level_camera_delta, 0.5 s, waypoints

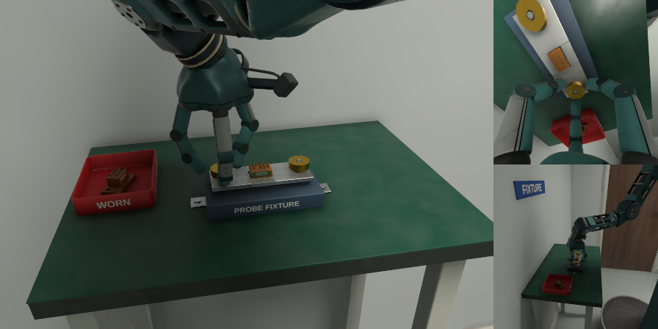R -46 269 486, 0 100 -1, -74 0 -68, 39, tips 0 -28 152, 24 14 152, -24 14 152. Base. Camera 326, -2 48 88, 100 4 0

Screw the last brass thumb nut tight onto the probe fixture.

R501500500500380500489t500508500i494496500m506496500 B500500500
